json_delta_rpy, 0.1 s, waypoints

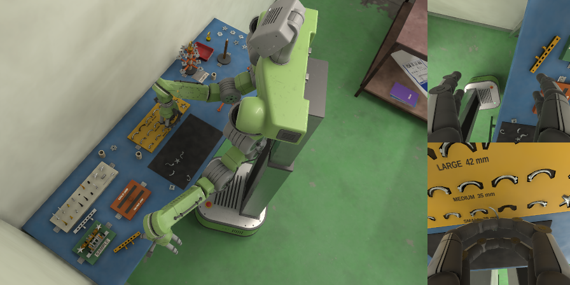R 412 -48 39, -18 9 -98, -45 -89 0, 0, tips 18 -7 130, 18 6 131, -18 5 130, -18 -6 130. L 298 532 129, 0 0 -100, 98 -18 0, 126, tips 18 74 147, 18 -74 147, -18 -74 147, -18 74 147. Base. Camera 149 791 1505, 2 -47 -88, -97 -21 9

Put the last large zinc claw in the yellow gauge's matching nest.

{"right": {"position": {"x": 16.8, "y": 3.6, "z": -0.1}, "rotation": {"roll": 0.2, "pitch": -0.4, "yaw": 13.6}, "thumb": {"thumb_x": 0.0, "thumb_y": 7.8, "thumb_z": -5.1}, "index": {"index_x": 0.0, "index_y": -12.1, "index_z": -8.1}, "middle": {"middle_x": 0.0, "middle_y": -11.4, "middle_z": -6.9}, "ring": {"ring_x": 0.0, "ring_y": 10.8, "ring_z": -6.7}}, "left": {"position": {"x": -0.4, "y": 0.1, "z": -0.1}}, "base": {"forward": 0.4, "left": 0.0, "turn_left": 0.0}}
